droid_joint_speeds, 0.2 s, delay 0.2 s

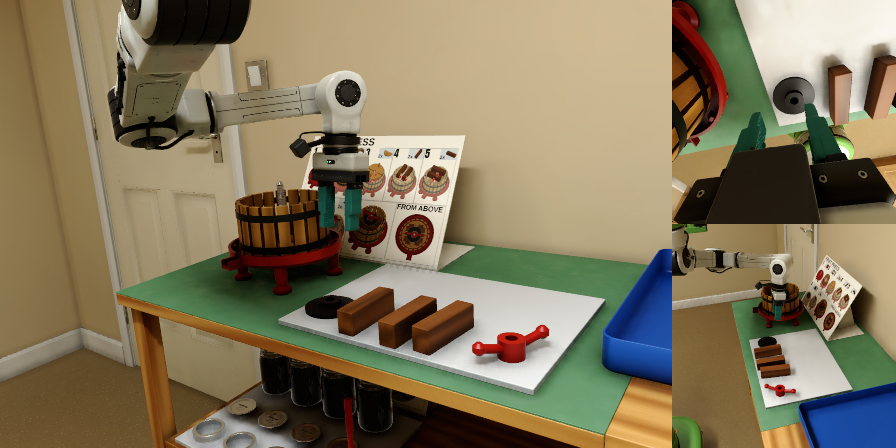R joints -72 69 93 106 -73 -99 -31, 700 113 153, -13 1 -99, -6 -100 0, 48. Torso joints 460. Base. Camera -77 -497 391, 76 61 -24, 61 -79 -7

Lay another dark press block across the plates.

[0.16, -0.29, 0.23, 0.14, 0.30, 0.05, -0.45, 0.49, -0.002, 0.000, 0.000, 0.00]
